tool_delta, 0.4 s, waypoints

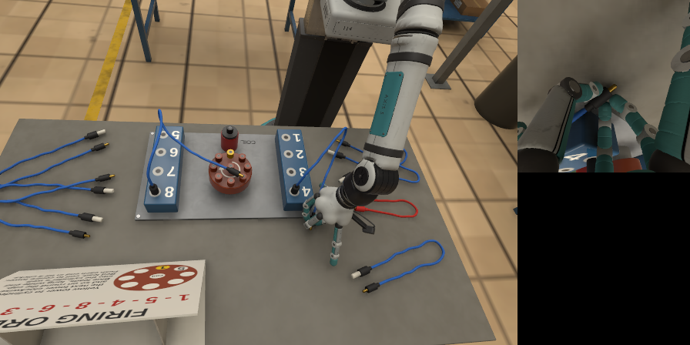R 238 716 311, -25 97 1, -97 -25 -1, 16, tips 0 -16 147, 113 -37 129, 9 13 147, -8 14 147, -113 -37 129. Base. Camera 1537, 10 84 54, 99 -12 0

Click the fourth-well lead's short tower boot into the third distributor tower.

R499500500500500501484t500510495i494502505m494492495r504491495l505502505 B500500500
